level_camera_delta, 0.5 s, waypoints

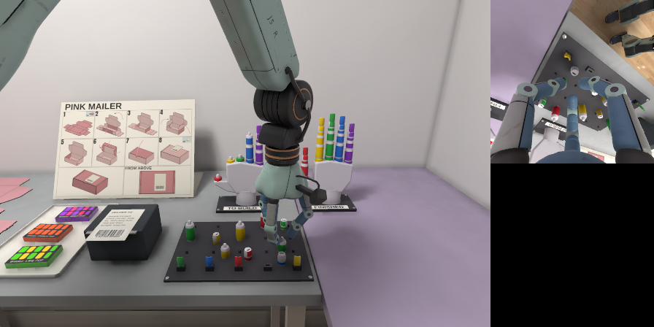R 59 330 483, 0 100 1, -100 0 -6, 25, tips 0 -20 146, 18 10 146, -18 11 146. Base. Camera 400, -1 36 93, 100 3 0

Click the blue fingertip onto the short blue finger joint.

R504523487500496499501t500500500i500500500m500500500 B500500500
